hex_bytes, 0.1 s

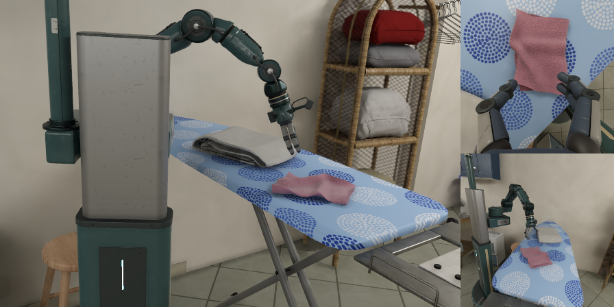R 209 355 1302, 40 91 -9, -19 -1 -98, 59, tips 0 -37 123, 10 36 123, -10 36 123. Camera 1385, 2 29 96, 100 -6 0

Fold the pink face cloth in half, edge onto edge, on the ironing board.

7CB80283F7F47917EB3AA800800800800800800800800800
